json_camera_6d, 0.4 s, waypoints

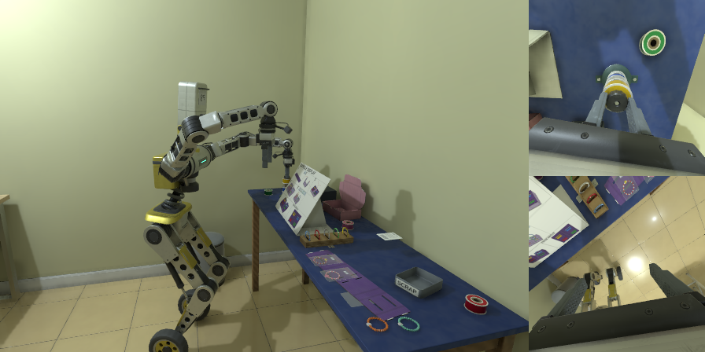R 12 -56 1231, -1 97 23, -15 22 -96, 110. L 145 0 1964, -1 97 23, -3 -23 97, 34. Base. Camera 589, 1 -97 -23
{"right": {"position": [0.012, -0.056, 1.231], "rotation": [0.988, 0.046, -0.145, -0.152, 0.224, -0.963], "gripper": 0.110}, "left": {"position": [0.145, 0.000, 1.964], "rotation": [-1.000, -0.006, -0.029, -0.027, -0.232, 0.972], "gripper": 0.034}, "base": [0.000, 0.000, 0.000]}

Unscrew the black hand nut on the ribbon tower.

{"right": {"position": [0.012, -0.056, 1.231], "rotation": [0.988, 0.046, -0.145, -0.152, 0.224, -0.963], "gripper": 0.110}, "left": {"position": [0.144, 0.000, 1.964], "rotation": [-0.585, 0.179, -0.791, -0.811, -0.147, 0.566], "gripper": 0.021}, "base": [0.000, 0.000, 0.000]}
